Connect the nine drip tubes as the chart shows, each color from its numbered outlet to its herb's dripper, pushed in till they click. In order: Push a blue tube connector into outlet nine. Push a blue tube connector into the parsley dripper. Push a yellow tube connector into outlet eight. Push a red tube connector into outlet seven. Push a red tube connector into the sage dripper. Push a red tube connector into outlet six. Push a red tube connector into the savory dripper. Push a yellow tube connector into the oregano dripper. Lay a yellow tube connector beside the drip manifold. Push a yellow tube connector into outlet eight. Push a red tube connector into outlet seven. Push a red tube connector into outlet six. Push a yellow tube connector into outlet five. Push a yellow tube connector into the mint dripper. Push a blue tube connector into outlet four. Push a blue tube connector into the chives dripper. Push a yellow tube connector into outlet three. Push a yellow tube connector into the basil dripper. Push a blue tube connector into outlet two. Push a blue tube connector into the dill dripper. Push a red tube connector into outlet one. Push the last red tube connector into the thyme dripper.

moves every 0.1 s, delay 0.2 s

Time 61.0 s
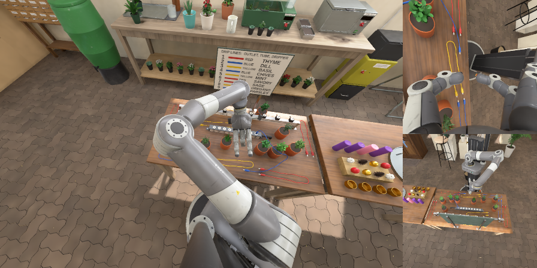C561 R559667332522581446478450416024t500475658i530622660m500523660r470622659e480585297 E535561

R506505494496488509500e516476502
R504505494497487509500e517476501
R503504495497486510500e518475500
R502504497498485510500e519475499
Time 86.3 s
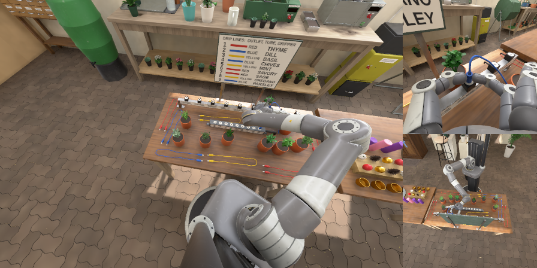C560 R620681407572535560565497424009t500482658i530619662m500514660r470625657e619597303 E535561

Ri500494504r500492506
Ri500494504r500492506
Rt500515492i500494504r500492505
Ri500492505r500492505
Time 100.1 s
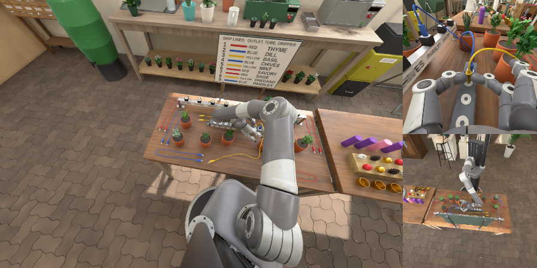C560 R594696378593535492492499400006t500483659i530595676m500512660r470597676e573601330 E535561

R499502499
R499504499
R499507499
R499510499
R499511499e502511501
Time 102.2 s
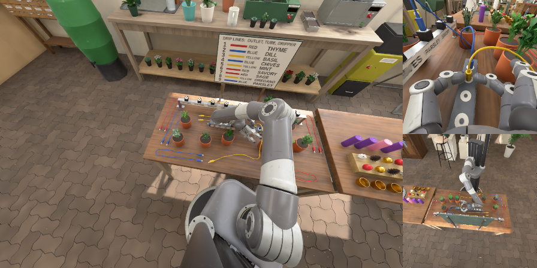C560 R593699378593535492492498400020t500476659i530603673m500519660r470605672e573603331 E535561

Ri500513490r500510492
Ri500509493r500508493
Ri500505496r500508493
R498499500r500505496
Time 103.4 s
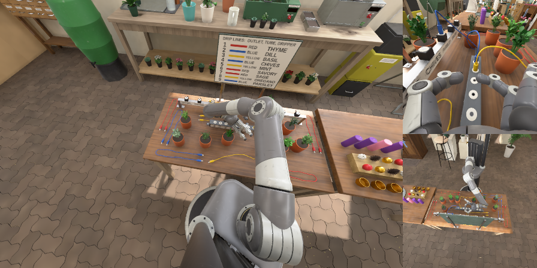C561 R577690387593536492492498400024t500475658i530623659m500523660r470624657e560602333 E535561

R489463510500501512500e512470493
R498461502500501516500e527463489
R503463496500502518500e535462485
R508470488500502518500e542466481
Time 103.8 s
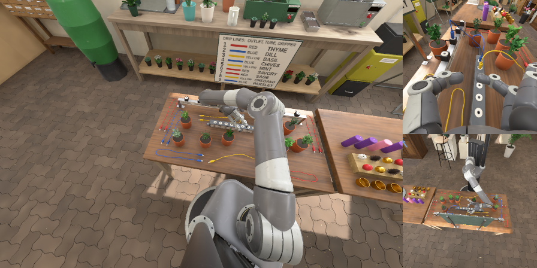C561 R570677392587548491491497400024t500475658i530623659m500523660r470624657e560595332 E535561

R512481478500502518500
R516490469499503518500
R517495464499503519500e555480468
R518499462500503519500e557486464
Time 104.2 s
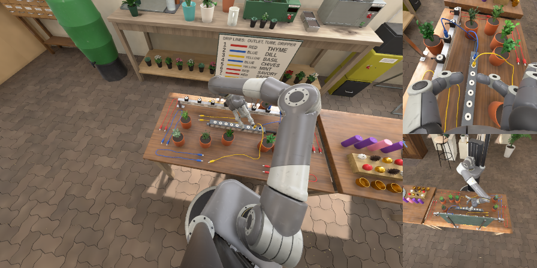C561 R573667385571569489491495401024t500475658i530623659m500523660r470625657e577580323 E535561

R519500461500504519500e556491460
R519500461499504518500e553495457
R519500461499503518500e552500453
R519500461499503519500e550504449
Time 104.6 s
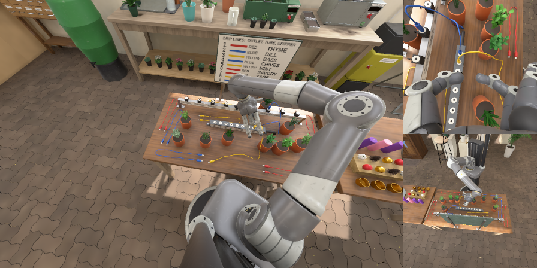C560 R580666369549586487488492401024t500475658i530623659m500523660r470625657e601573308 E535561

R519500460500504519500e547509446
R518500461500504519500e544513444
R518501461499504519500e540517442
R518501461500504519500e534521441
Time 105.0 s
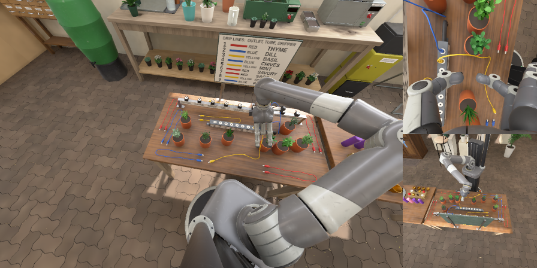C560 R589666350520597487487489401024t500475658i530623659m500523660r470625657e628575279 E535561

R518501461500504519500e530525438
R518501460500504518500e525527438
R518501461500504518500e519528439
R518501461500504519500e513529440
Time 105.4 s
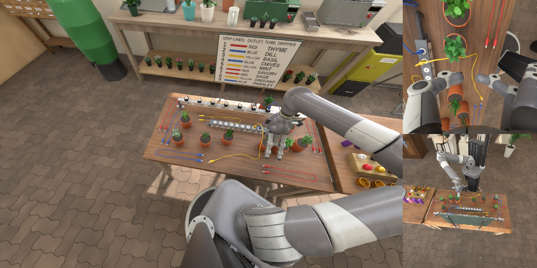C560 R596666333492599488485487402024t500475658i530623659m500523660r470625657e641585252 E535561

R519502461500504519500e507528442
R517506464500504518500e503529449
R514512471500504517500e501532459
R510523480500504515500e500536471
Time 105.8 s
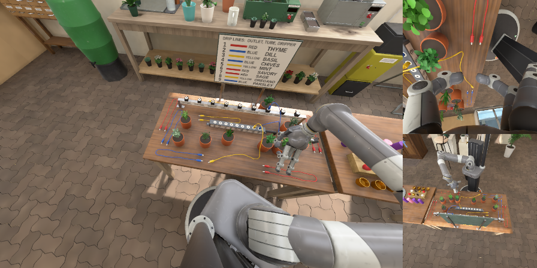C560 R602666319468594490483484403024t500475658i530623659m500523660r470625657e644595232 E535561

R506535488500503512500e501541483
R502544495499502507500e502541493
R501551499499501503500e500538501
R500551500e498539500
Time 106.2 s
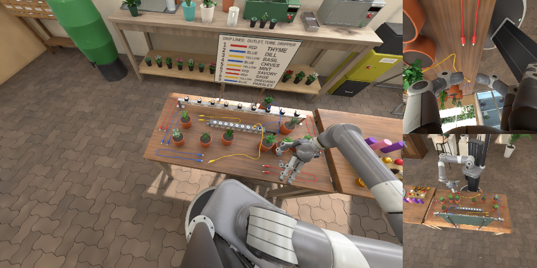C560 R606681311448585493482481404024t500475658i530623659m500523660r470625657e645616217 E535561

R500545500e497533500
R499538499e497525500
R500525500e497519499
R501512500e498509499
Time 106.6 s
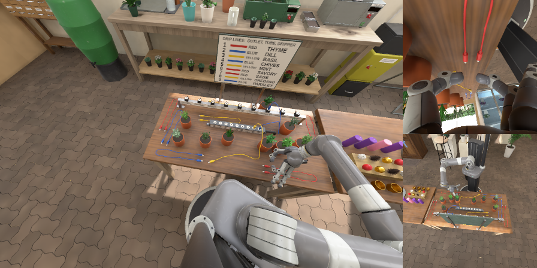C560 R605699311447584492482480404024t500475658i530623659m500523660r470625657e644627218 E535561

R500505500
hold
hold
hold
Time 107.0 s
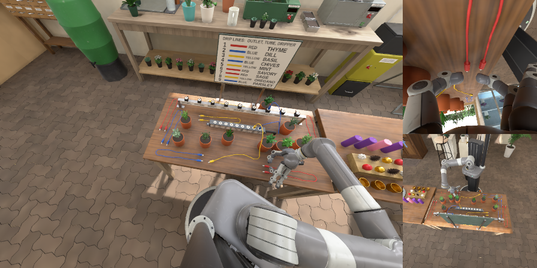C560 R606704311447585493482480404024t500475658i530623659m500523660r470625657e643633218 E535561

R501504500
R501510500
R501514501
R500515501
R500511500e498510500
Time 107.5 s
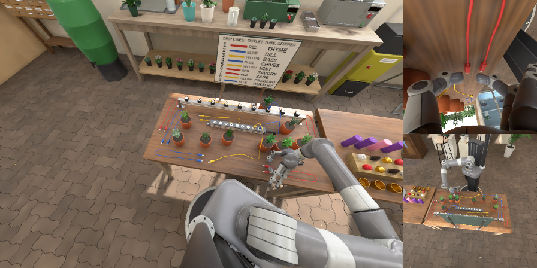C560 R606706311448585493482480404024t500475658i530623659m500523660r470625657e643634218 E535561

R501507500
hold
hold
hold
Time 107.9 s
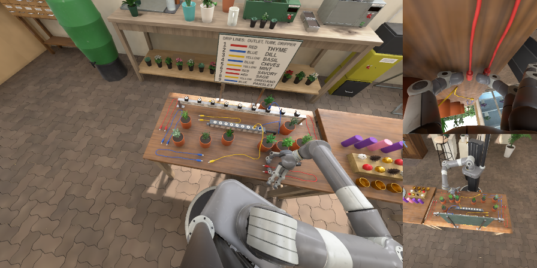C560 R606710311447585493482481404023t500476657i530623659m500523660r470625657e643637219 E535561

Rt500503501i500502498m500495500
hold
Rt500503501m500495500
Rt500503501m500494500
Rt500503501m500495500
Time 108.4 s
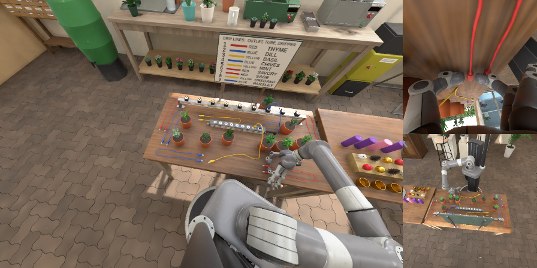C560 R606711311448585493482481403017t500479657i530622660m500519660r470625657e642637218 E535561

Rt500503501m500494500
Rt500503501m500494500
R499502499500500500500t500503501m500500499
Rt500501499m500495497r500499501
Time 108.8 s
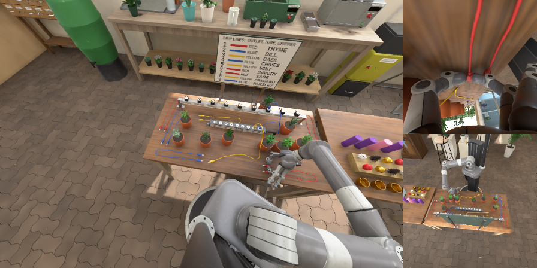C560 R606711311448585493482481404009t500481657i530622660m500514661r470625657e642637218 E535561

R499502499i500501499r500496503
R500500499t500501499i500499500m500493497r500495505
R500497499t500502499i500499501m500493497r500494505
R500490500t500503499i500499500m500493497r500494505
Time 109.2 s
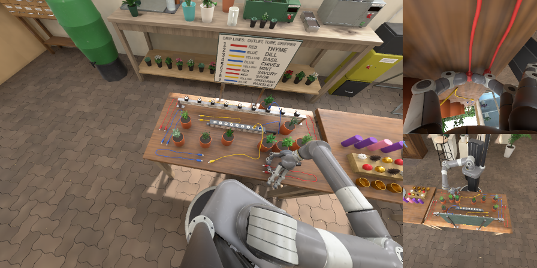C560 R606711311448585493482481403008t500482657i530621660m500513660r470622659e642637218 E535561

R499480500499500498500t500505498i500499500m500493497r500495504e503486500
R499469500499499496500i500497502m500492496r500493505e505475502
R499459501499498494500t500506497i500492506m500491495r500493505e506464503
R499452501499498491500t500507497m500490495r500494504e506453506
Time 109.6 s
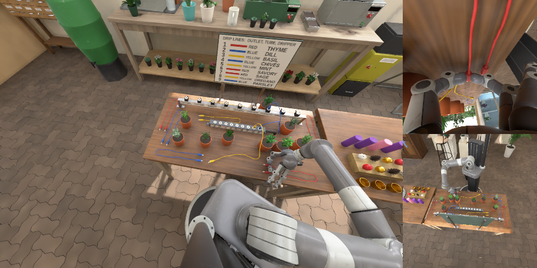C560 R606706311449586493481481404007t500482658i530618663m500511660r470617664e643634218 E535561

R499449500499498490500t500507496i500492505m500489494r500494503
R499447500499497490500t500508496i500495503m500488494e501447506
R499446500499497489500m500487493r500497502e497447508
R502450501498498489500t500509496i500498501e494447510
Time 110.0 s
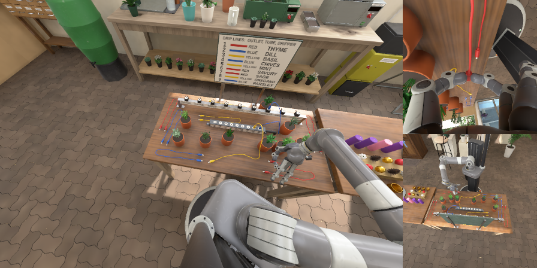C561 R606683311463592491482483403006t500482658i530609669m500512660r470608669e645608220 E535561

R505455503498498490500t500509495m500486492e492452510
R516465507499498490500t500510494e492461511
R529479511499498489500m500484491e494474512
R539490514499498489500t500511494i500499501r500499501e497486515
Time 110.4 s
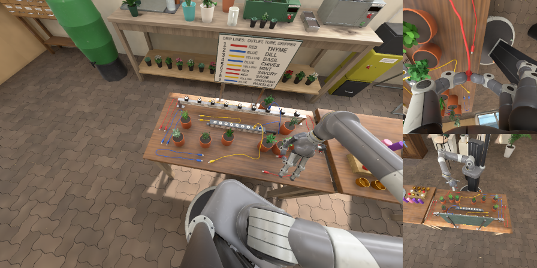C561 R607664311477597488482484403006t500482658i530606670m500511661r470606671e643592223 E535561

R545496516499498489500t500511493i500496502m500483490r500497502e499493516
R547499517499498489500i500495503m500482489e501498516
R548501517499498488500t500512493r500498501e501500518
R543501522499498488500t500512492m500481488e501500523
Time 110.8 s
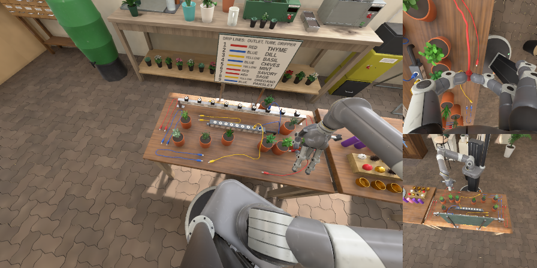C560 R623658317494599486482486403006t500482658i530605671m500511661r470605671e641584229 E535561

R533501528499498488500t500513492m500480488r500499500e500500530
R521501537499498487500i500499500m500480487r500499500e498498538
R509501545500499487500t500514491m500479486r500498501e495498547
R500501550500498487500i500498501r500497501e492498552
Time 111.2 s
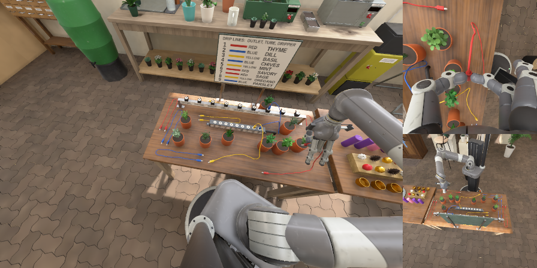C560 R643658329512598484483486402006t500482658i530601673m500511661r470603673e641583244 E535561

R494501549500498487500i500498501m500478485r500496502e488498553
R484501544500498487500t500515490m500477485e484495549
R472501536500498488500i500498501m500477484r500497501e481491545
R461501529500498488500t500516490i500497501m500476484r500497501e477487543
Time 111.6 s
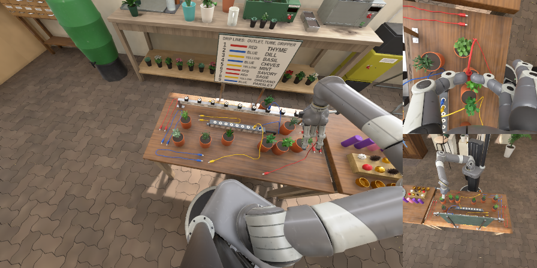C560 R643658347528595483483488402006t500482658i530599674m500511661r470600674e638583261 E535561

R455501524500498488500t500515490i500496502m500478485r500497501e473485541
R451501521500499488500t500511493i500495502m500483490r500496502e469486541
R450500520500499488500e465487542
R449501520500498489500t500512492i500499501m500481488r500499501e461489543
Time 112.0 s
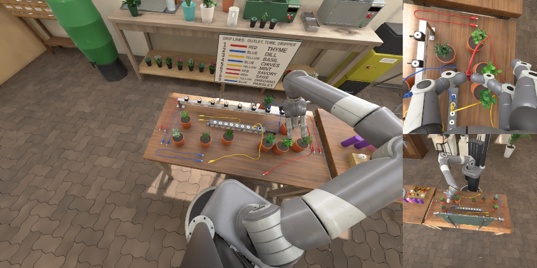C560 R628659361545588483483490402006t500482658i530596675m500511661r470596675e628577281 E535561

R450501520499498489500t500514491m500479487e457492543
R450501520499499489500t500515490i500501500m500477485e452495543
R450501521499499489500m500478485e448498541
R455505519500499489500t500511493i500498501m500483490r500498501e449503537
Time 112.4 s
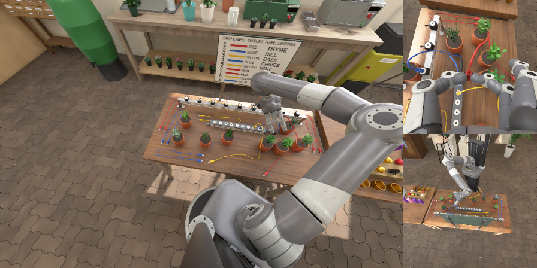C560 R607659370560578484484492402006t500482658i530594677m500511661r470594677e611572299 E535561

R462513515500498488500t500508495i500497501m500488494r500497501e454511533
R473525510499498488500i500498500r500498500e462520529
R485538506499499489500i500500499r500500499e470528526
R494547503500499490500i500502499m500488493r500502499e476535524
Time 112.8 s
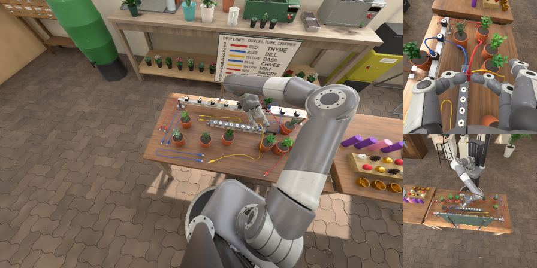C560 R586663378575565484484494401006t500482658i530592677m500511661r470592677e585577319 E535561

R498549501500498490500t500509494m500487492e480537520
R498545499500498492500t500510493i500502500m500485490r500502500e483537517
R499538499500499494500t500512493i500501500m500482489e489532511
R500527499t500513492m500480487
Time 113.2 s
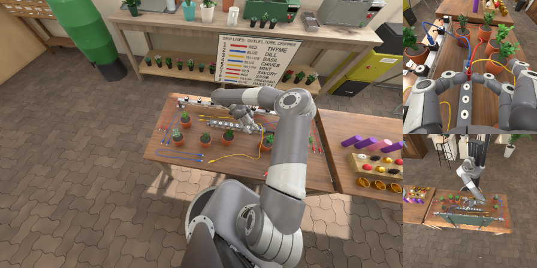C561 R583680380583553484484495401006t500482658i530593676m500511662r470593676e577588326 E535561

R500517499t500514490m500478485
R500508500t500516489m500476483
Rt500513492i500499500m500480487r500499500
R500500500500500500500t500509494i500496501m500485491r500496501
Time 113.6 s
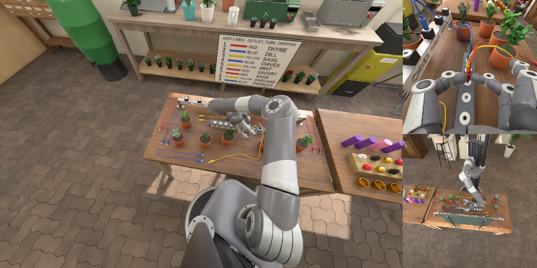C561 R583692379586548484484496401006t500482658i530595676m500512661r470595677e573599330 E535561

Rt500508495i500498501m500488493r500498501
hold
Ri500502500r500502499
R501501500499500499500
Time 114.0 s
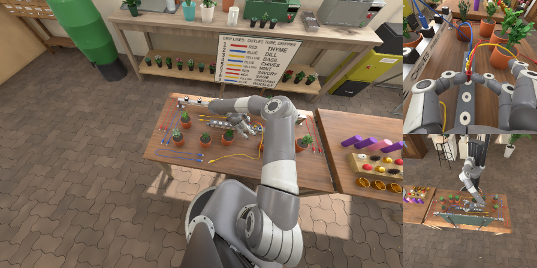C561 R583693379586548484484496401006t500482658i530592677m500512662r470592677e573599330 E535561

R501502500499500497500
R500504500498500496500
R500506499498500495500
R501506500499500496500
R501505500
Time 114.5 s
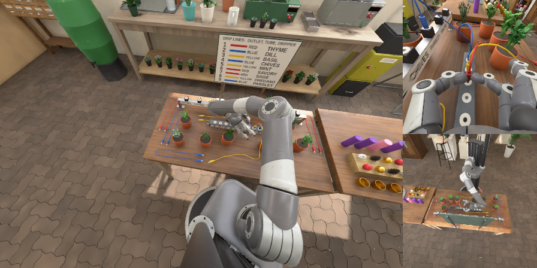C560 R583694379588545483484494401006t500482658i530594677m500512662r470594676e571601331 E535561

R500503499
Ri500501499m500487492r500501500
Rt500510494m500484490
Rt500511493m500482489
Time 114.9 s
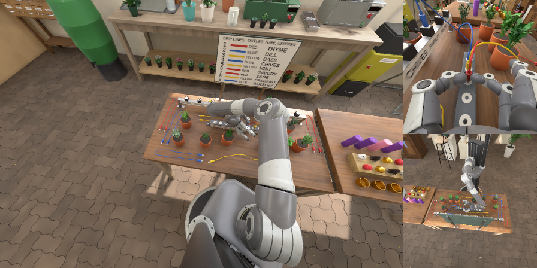C560 R584696379589541483484494401006t500483658i530594677m500512662r470594676e568603332 E535561

Rt500513492m500480487
Rt500515491m500477484
R499503500t500516490m500476483
R499505500
R499508499
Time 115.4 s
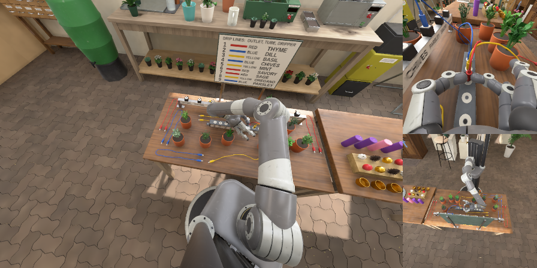C560 R584696379589541483484494401006t500483658i530595676m500512662r470595676e568603332 E535561

R499510499
R499510499e502511501
R500509499e504509500
Re502504500
